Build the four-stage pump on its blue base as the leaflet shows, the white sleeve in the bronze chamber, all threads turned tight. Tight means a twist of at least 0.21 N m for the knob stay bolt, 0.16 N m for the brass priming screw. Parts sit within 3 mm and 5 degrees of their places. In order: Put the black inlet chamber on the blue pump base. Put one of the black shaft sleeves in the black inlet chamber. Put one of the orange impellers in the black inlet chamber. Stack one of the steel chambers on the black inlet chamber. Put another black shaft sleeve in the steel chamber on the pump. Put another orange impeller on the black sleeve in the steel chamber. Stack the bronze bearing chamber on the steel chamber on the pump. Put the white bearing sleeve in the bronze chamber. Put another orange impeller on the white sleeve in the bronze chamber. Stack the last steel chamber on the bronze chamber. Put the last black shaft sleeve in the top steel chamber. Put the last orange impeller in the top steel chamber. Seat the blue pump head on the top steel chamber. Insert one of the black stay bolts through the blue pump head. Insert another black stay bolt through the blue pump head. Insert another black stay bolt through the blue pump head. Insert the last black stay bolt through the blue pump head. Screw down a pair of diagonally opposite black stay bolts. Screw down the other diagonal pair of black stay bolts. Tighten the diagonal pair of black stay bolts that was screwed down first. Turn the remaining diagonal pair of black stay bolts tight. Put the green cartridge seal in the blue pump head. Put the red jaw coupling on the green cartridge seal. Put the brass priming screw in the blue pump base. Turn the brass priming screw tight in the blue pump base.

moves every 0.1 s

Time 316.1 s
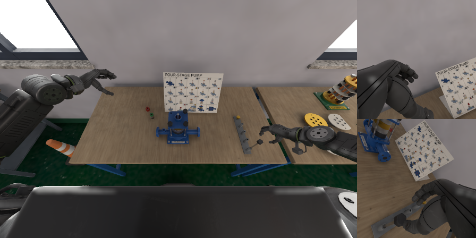C557 R612639315500600501449499586038t513514604i520565605m506565606r492534556l482533550e629547240 L428584349549582530501534406065t512500604i518422605m503422605r489421602l477420590e375574248 E500557

hold
hold
hold
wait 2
R498500499
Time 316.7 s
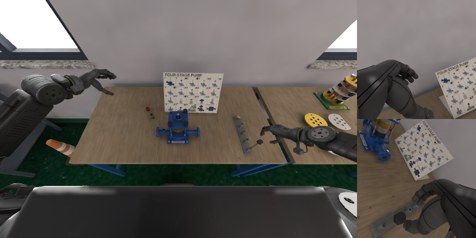C557 R612639315500600501449499586038t513514604i520565605m506565606r492534556l482533550e629547240 L428584349549582530501534406065t512500604i518422605m503422605r489421602l477420590e375574248 E500557

hold
hold
hold
hold
R501508500
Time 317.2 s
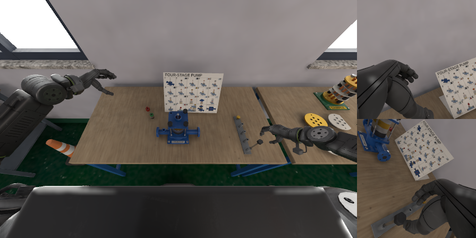C557 R612639315500600501449499586038t513514604i520565605m506565606r492534556l482533550e629547240 L428584349549582530501534406065t512500604i518422605m503422605r489421602l477420590e375574248 E500557

R502517501
R503526502500500499500
R502528502
R501527501
